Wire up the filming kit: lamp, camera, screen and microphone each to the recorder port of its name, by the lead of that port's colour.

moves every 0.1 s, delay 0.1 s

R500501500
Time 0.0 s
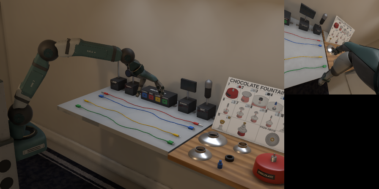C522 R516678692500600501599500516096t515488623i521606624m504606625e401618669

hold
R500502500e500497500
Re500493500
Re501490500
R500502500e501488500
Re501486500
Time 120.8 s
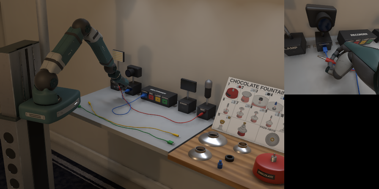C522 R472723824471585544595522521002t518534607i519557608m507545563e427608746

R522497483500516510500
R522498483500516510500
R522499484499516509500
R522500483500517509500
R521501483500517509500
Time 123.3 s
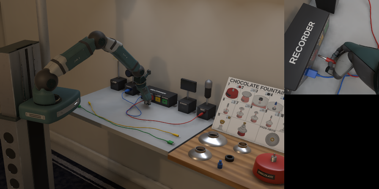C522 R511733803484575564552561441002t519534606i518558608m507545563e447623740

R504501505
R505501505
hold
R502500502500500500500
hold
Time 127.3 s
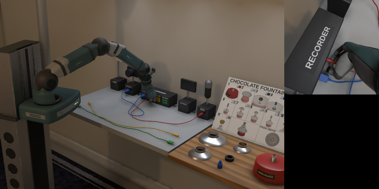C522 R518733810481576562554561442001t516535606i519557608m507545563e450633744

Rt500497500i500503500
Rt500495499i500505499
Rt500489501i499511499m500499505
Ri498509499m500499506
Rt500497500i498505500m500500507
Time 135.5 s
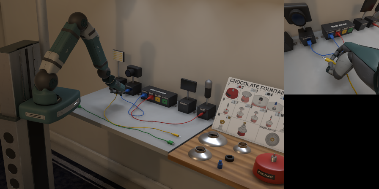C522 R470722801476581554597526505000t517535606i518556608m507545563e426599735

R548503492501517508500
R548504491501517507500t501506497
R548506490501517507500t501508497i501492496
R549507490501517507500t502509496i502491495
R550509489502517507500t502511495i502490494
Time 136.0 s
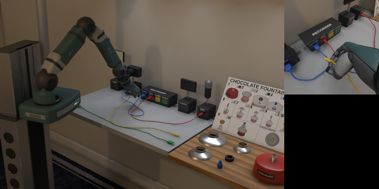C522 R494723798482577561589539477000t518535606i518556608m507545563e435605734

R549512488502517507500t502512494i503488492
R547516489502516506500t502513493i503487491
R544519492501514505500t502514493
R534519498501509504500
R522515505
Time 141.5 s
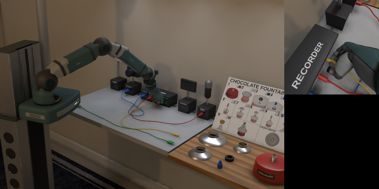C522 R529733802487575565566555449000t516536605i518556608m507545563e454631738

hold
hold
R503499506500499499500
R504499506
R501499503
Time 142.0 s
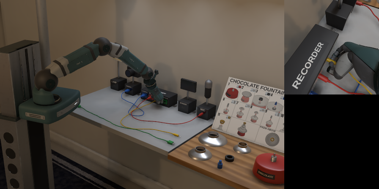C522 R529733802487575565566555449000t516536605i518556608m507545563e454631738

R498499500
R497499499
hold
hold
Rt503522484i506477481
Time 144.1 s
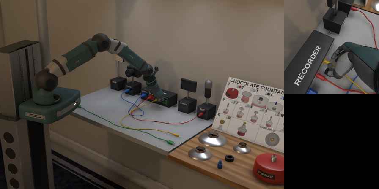C522 R529725798489575565566554449010t518529606i518565608m506543574e452625736

R512484470496490494500
R515491465494486492500
R515496464493484491500
R514500464493484490500
R514501463492484490500
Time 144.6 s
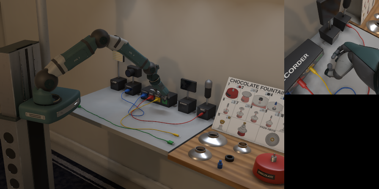C522 R536719782486582556582541460011t517528607i518565608m506543574e453618728

R512502463492484491500
R512501464491485491500
R511502464491485491500
R511503464490485491500
R510504464490485491500
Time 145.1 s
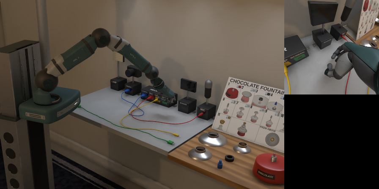C522 R542720763487591539596522480011t517528607i518565608m506543574e454615720

R509504464489485491500
R508504464489486491500
R507504465489486492500
R506505465488486492500
R506506465487486492500
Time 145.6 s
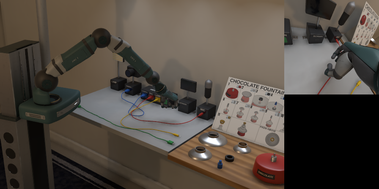C522 R546722745495598518600505503011t517528607i518565608m506543574e456614713

R505506465487486492500
R505507465487487492500
R504507466487487493500
R503508466486488493500
R502509466486488493500
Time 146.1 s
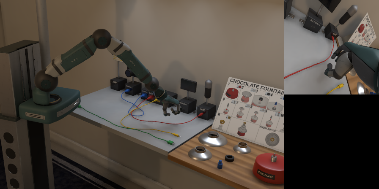C522 R550725727507600495596495527011t517528607i518565608m506543574e457613706

R502509466486488493500
R501510466485488494500
R501510466485488494500
R500511467485489494500
R500512470486490494500
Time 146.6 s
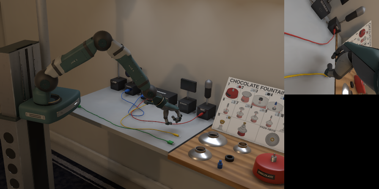C522 R551729709522594473587494548011t517528607i518565608m506543574e459614701

R499511476489492496500
R499508483492495498500
R500504491496498499500
hold
hold
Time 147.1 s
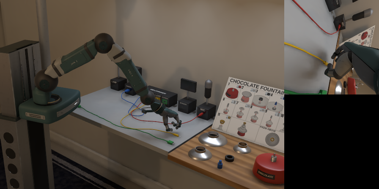C522 R551732700530588462582497558011t517528607i518565608m506543574e461616697

R500501500500500500500
R500501499
R502506496
R504510494500501500500
R504514494
R503515496500501500500
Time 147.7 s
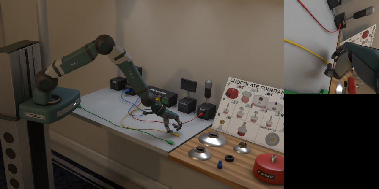C522 R552735698530587462582497557011t517528607i518565608m506543574e462618696

R502513497
R501511498
R500507499
hold
hold
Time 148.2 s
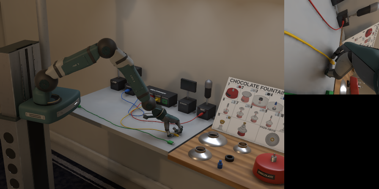C522 R553739697530587462583497556011t517529606i518565608m506543574e464622696

Rt500505500i500495500
hold
Ri501495500
Ri501495500
Ri501495500
Rt500498500i500495500
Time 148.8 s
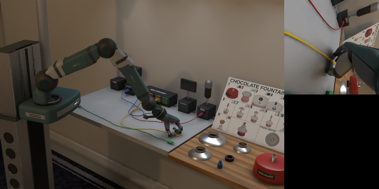C522 R553739697530587462583497556003t517533606i518560608m506543574e464622696

Rt501499499i500499499
Rt501503498i500498498m500500498
Rt501506497i501496497m500500497
Rm500500497
Rt500504499i501496499m500500497
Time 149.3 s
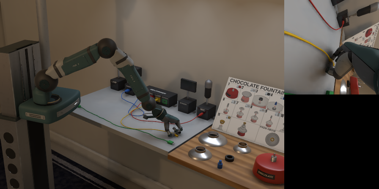C522 R553740697530587462583497556001t518534605i519558607m506543572e464622696

Rt500504499i501495498m500500497
Ri501494498m500500497
Rt500505498m500500497
Rm500500497
R500498499t500509496i501490495m500500497
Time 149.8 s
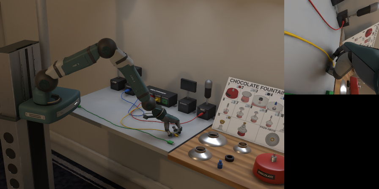C522 R553739697530587462583497556001t518535605i519557607m506543568e464622696

R500489500t501513494i502487493
R499480508499498500500t501511494i502488493m500501498
R496475521498494501500t500508496i501491495m500501498
R493477536497490502500t501505498i497494496
R491482547496487502500m500501499
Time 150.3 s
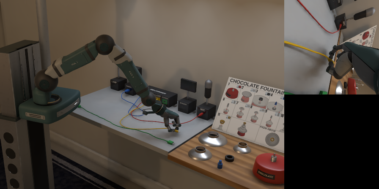C522 R552733701531587461580498559000t516536605i524556608m506544564e461617697

R488488553495486503500
R486491555495485503500
R485493556495485503500i501493496
R483493556495484502500i501494496
R481494555495484502500
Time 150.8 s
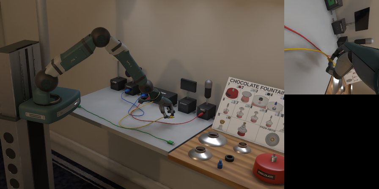C522 R546725726536585462563507577001t518535606i519556608m506545563e455611708

R479495555495484502500
R479496555495484502500
R477497554495484501500
R475498554495484501500
R474498553495485501500
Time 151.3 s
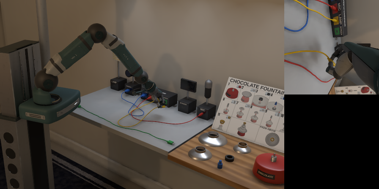C522 R536722753544583465539517590001t518535606i519557608m506545563e449609720

R473498552495485501500
R471499551495484501500
R469500551495484501500
R469500550495484500500
R468500549495484500500
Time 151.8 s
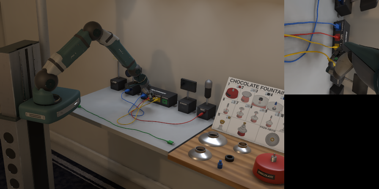C522 R522721779552580471512526596001t518535606i519557608m506545563e443609730

R466501548495484500500
R465501547496485500500
R464502546496485500500
R462502545495484500500
R461503544495484500500
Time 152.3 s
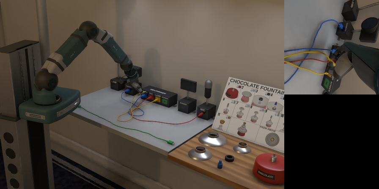C522 R506721803559578480486534593001t518535606i519557608m506545563e436611741

R460504543495484499500
R459504542496484499500
R458504541496484499500t501505498
R457505539496485499500
R457506538496485499500t502506498i501493496
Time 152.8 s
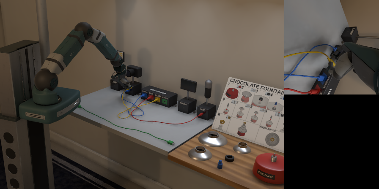C522 R486722825565576491461542582001t518535606i519557608m506545563e428614751

R456507537496484499500t501505498
R454508536496484499500t501507497i501492495
R454510534496484499500t501509496i501491494
R456512533496485499500t501510495i501490493
R460516532497487499500t501512495i502489493
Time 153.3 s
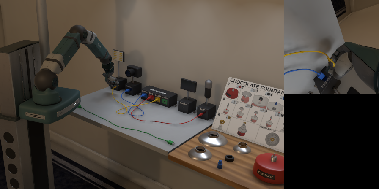C522 R464725844567574504442549565001t518535606i519556608m506545563e419620760

R473516528498490499500t501513494i503487492
R491515521t501513493i503487491
R502510513t501513493
R503505506
Rt501511494i503488492
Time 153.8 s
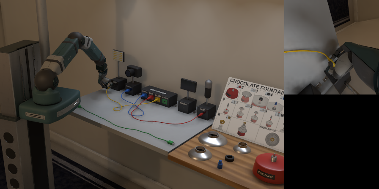C522 R454732856567574510434552554001t518535606i519556608m506545563e415631767

Rt501507497i502492495
Rt500505498i501493496
R500501500499501501500
R500502500496502502500
R500502500494504504500
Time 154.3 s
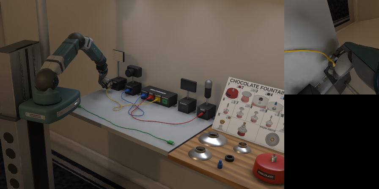C522 R454732857567574510434552554001t518535606i518556608m506545563e415632768

R500503501491506505500
R500502501491506505500
R500502500493505504500
R500501500496503502500
hold
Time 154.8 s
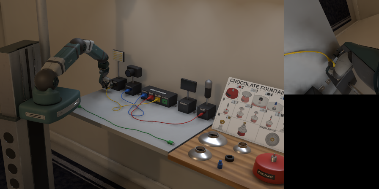C522 R454733857561579495435554553001t518535606i518556608m506545563e416641770

hold
R500501499500500500500
hold
R502501502500501500500
R504501505
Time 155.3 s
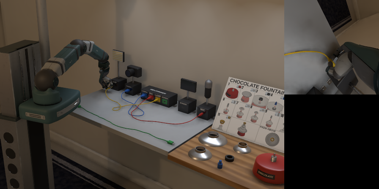C522 R454733856560579493435554553001t518535606i518556608m506545563e416642771

R506501507500501500500
R506500506500501500500
R504501504
hold
hold
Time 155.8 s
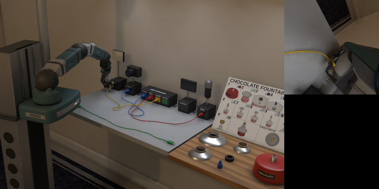C522 R456733859560580491435554554001t518535606i518556608m506545563e417648772

hold
R502500502t500509496i502490494
R504500505t500510495i502489493
R505500506t501512494i503488492
R504499505t500514493i503485490
Rt501517491i504483488
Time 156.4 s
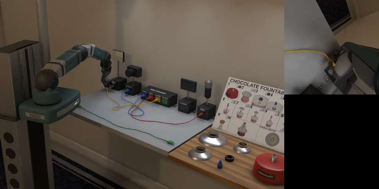C522 R457733860560580491435554553001t518535606i518556608m506545563e417651772

Rt501519489i505481486
R502500502t501521487i504480484
Rt501523485i505478482
hold
hold
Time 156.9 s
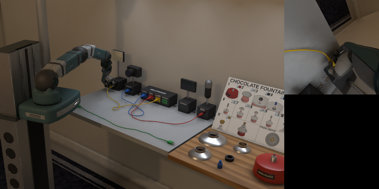C522 R457733861560580491435555553000t519536606i519557608m506545563e418653772

R503499504t501522485
R505499506500501500500
R507498508
R507498508
Rt502522485i505478483
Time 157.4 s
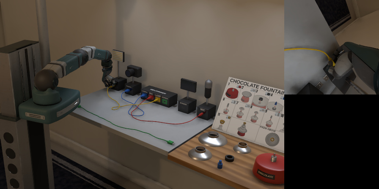C522 R458733862560580490436555553000t519536605i519556608m506545563e418658773

hold
hold
R504498504
hold
hold
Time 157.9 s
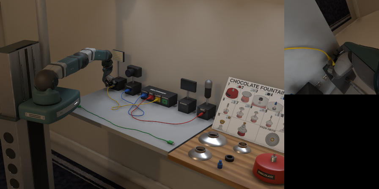C522 R458733862560580491435555553000t521537605i519557608m506545563e418661773

R504498505
R505498506
R502498504
R499498499
R498498497
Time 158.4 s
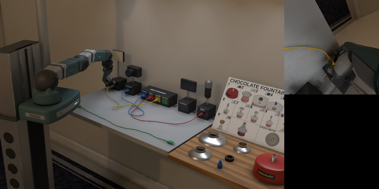C522 R459733862560580491435555553000t523537605i519556608m506545563e418663773

hold
hold
hold
Rt500517490i504482487
R499499499t500506497i501493496
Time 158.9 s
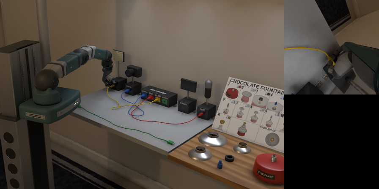C522 R458733862560580491436554554000t520537605i518557609m506545563e418656773

Rt500499500i500501500
R499500499t501497500i500503500
Rt501495500i500504499
Rt499489501i499510499m500499505
Rt497492501i499508499m500498507
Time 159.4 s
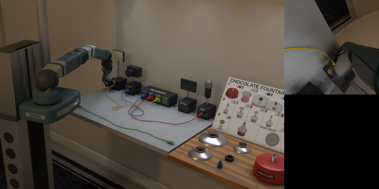C522 R458732861560580491436554554004t521534605i518561609m506545563e418654772

Rt497496500i499504499m500498507
Rt498500500m500500506
R499500500i500499500m500500504
R498498500m500500503
R496493501500499500500m500500502
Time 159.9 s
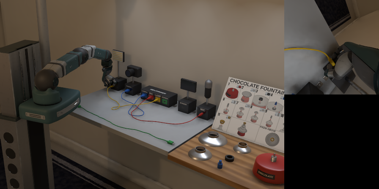C522 R458732861560580491436554554014t517527606i517567608m506543572e418654772

R494487502
R492482502500498500500
R492479499
R496477490501501500500
R502477478503503500500
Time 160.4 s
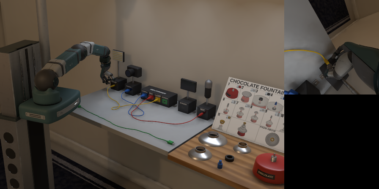C522 R455725862560580492435554552013t517527606i517567608m506543574e416648772

R509481465504505499500
R514486457504507499500
R517489454504508499500
R517490455503508499500
R516491457503508499500
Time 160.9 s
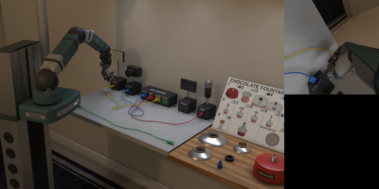C522 R460716845561579492441551562013t517527606i517567608m506543574e417620761

R514492462503507499500
R511494471502506500500
R508496481501504500500
R505499490
hold
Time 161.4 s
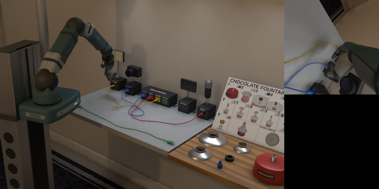C522 R466711829560579490449548571013t517527606i517567608m506543574e418607750

hold
hold
hold
Rt501497505i499504507
Rt501486515i498517516
Rt500473517i498530515
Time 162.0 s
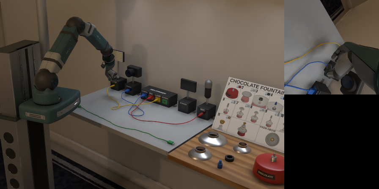C522 R467711828560579489449549571017t518525610i516570613m506543574e418607750

Rt500468510i500528507
Rt499476503i501517501
Rt497488500i500509499
Rt497495499i500504499
hold
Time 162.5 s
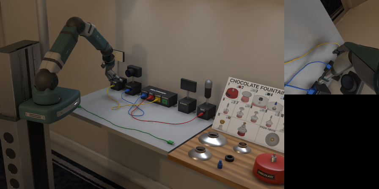C522 R467711828560579489449549571070t516489624i515605624m506543574e418607750

B501500499
B510500494
B524500485
B540499474
R503502498 B551498466
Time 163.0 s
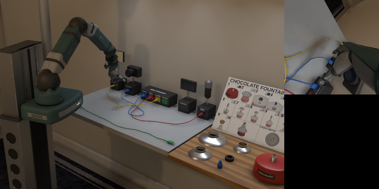C522 R475711823560579488451549572071t515488623i515603624m506543574e423607747

R501501499 B558498462
B559498464
B554498466
B544499472
B529499482
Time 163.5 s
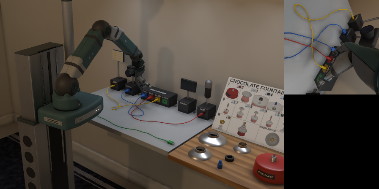C522 R517711797558579480460549578071t515488623i515603624m506543574e454607729

R497501501 B513500492
hold
hold
hold
hold
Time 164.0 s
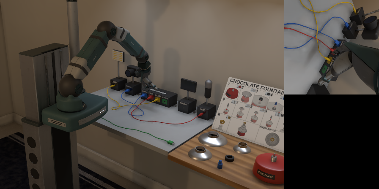C522 R523711792558579479462549579071t515488623i515603624m506543574e462607724

hold
hold
R501502489501502499500t500511501i500487501
R503504477503505498500
R505507463505508497500t500514501i500488500
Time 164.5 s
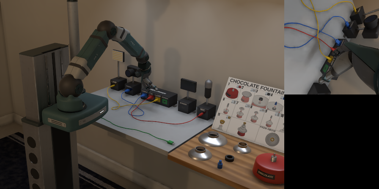C522 R523712789558579479464548580060t515494624i515595626m506543574e462606723

R507508453507511496500t500512500i500490499
R508509446507512496500t500512500i500489500
R509509443507513496500t500512500i500488500
R509510442507514495500t500511500i500488500
R510510442508514495500t500510500i500495500
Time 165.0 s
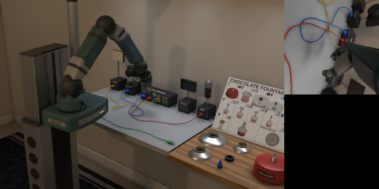C522 R527715764558578477484539591033t515513625i515577625m506543574e462598712

R510510442507514495500t500508500i500495500
R510510442507515495500t501508499i501489498m500500499
R510510442507515494500t500502500i500498500m500501500
R509510442507516494500t501511498i501489498m500500499
R509510442507516494500t499499500i499504501m500500501
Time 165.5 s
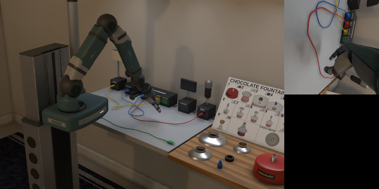C522 R532720736559576472511526596017t515523624i516568625m506544574e465594701

R510510441506516494500
R510510441506516493500
R510510441506517493500
R510510441506517492500
R510510442505517492500
